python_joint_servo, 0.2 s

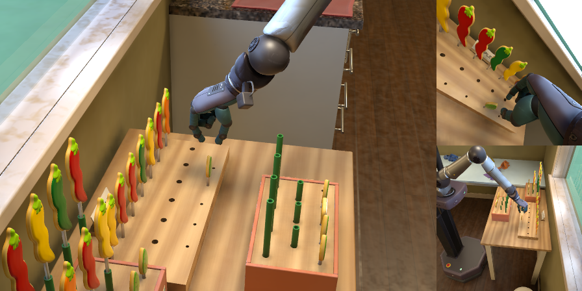R joints -6 56 19 92 76 -23 -82, 624 171 159, 1 -11 -99, 99 15 0, 10, tips 15 29 124, 15 65 125, 7 44 74, -10 40 66, -21 39 59. Torso joints 821. Base. Camera 250 1181 863, 28 -78 -56, -94 -34 2
arm.servo_j([-0.110, 0.979, 0.325, 1.608, 1.333, -0.404, -1.434])
arm.gripper.move(0.010)
arm.move_thumb(0.015, 0.029, 0.124)
arm.move_index(0.015, 0.065, 0.125)
arm.move_middle(0.007, 0.044, 0.074)
arm.move_ring(-0.010, 0.040, 0.066)
arm.move_little(-0.021, 0.039, 0.059)
torso.move(0.821)
base.move(0.000, 0.000, 0.000)

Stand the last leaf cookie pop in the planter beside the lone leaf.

arm.servo_j([-0.114, 1.035, 0.320, 1.585, 1.248, -0.407, -1.363])
arm.move_thumb(0.015, 0.029, 0.125)
arm.move_middle(0.007, 0.044, 0.075)
arm.move_ring(-0.010, 0.040, 0.065)
arm.move_little(-0.022, 0.039, 0.059)
